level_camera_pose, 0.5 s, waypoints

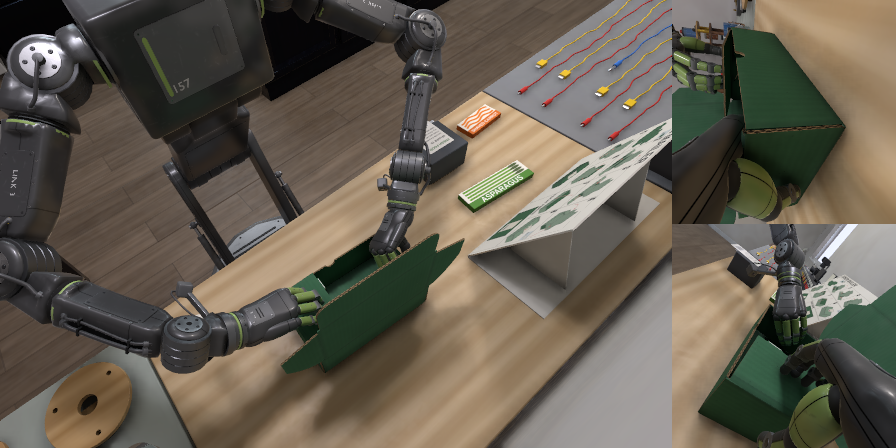R -152 715 309, 25 95 17, 80 -30 52, 70, tips 15 6 125, 21 88 126, 4 94 125, -13 88 122, -27 90 109. L 58 778 422, 36 74 -57, 83 3 56, 4, tips 14 -31 124, 20 -49 125, 4 -50 123, -13 -50 122, -28 -51 109. Base. Camera 807, -8 81 58, 99 10 0
R462679327525595517580470552070t500500500i500500500m500500500r500500500l500500500 L514694356536574443583503556004t500500500i500500500m500500500r500500500l500500500 B500500500

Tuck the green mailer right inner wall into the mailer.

R464682328526595518580469552054t500507500i500491500m500489500r500492500l500492500 L514694356536574443583503556000t504468487i500515493m500505498r501507497l501502499
